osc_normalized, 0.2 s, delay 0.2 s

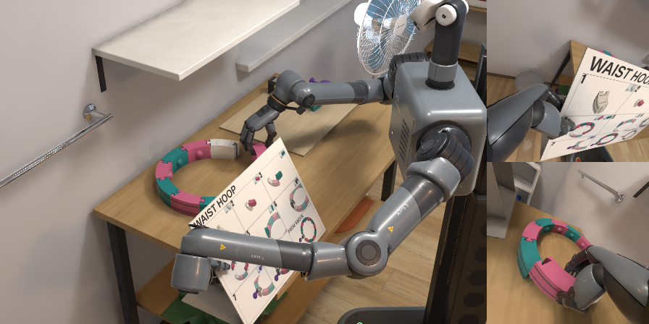R 483 -291 87, 3 3 -100, 93 35 4, 33, tips 18 22 123, 26 71 125, 6 71 125, -14 66 120. L 581 301 148, -67 -55 -50, -74 44 51, 0, tips 17 -39 124, 24 -52 126, 6 -53 124, -13 -54 121. Camera 510 1409 1205, 1 -82 -57, -100 0 -2

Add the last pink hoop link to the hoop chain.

[0.001, 0.000, -0.029, 0.000, 0.000, 0.000, 0.62, 0.000, 0.000, 0.000, 0.000, 0.000, 0.000, 0.000, 0.000, 0.000, 0.000, 0.000, 0.000, 0.000, 0.000, 0.000, 0.000, 0.000, 0.000, 1.00, 0.000, 0.000, 0.000, 0.000, 0.000, 0.000, 0.000, 0.000, 0.000, 0.000, 0.000, 0.000]
